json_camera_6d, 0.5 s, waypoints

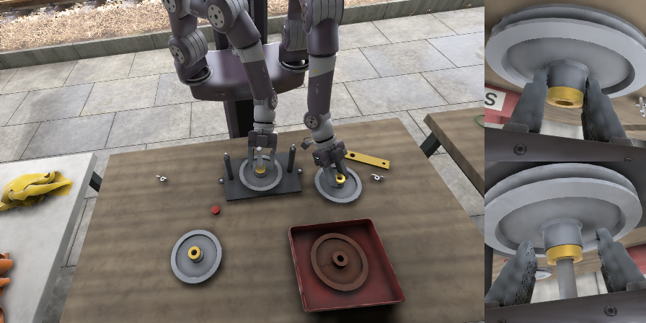R 65 20 803, -5 97 23, 98 9 -16, 62. L 320 58 775, 41 87 29, 83 -48 27, 37. Base. Camera 716, -8 -58 -81
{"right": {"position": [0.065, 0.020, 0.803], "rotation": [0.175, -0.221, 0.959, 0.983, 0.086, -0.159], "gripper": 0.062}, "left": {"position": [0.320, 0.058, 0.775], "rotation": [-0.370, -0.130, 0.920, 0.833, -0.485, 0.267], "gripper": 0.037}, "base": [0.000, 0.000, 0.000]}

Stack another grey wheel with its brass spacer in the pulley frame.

{"right": {"position": [0.064, 0.010, 0.807], "rotation": [0.177, -0.237, 0.955, 0.983, 0.084, -0.161], "gripper": 0.062}, "left": {"position": [0.321, 0.059, 0.775], "rotation": [-0.365, -0.129, 0.922, 0.838, -0.478, 0.264], "gripper": 0.001}, "base": [0.000, 0.000, 0.000]}
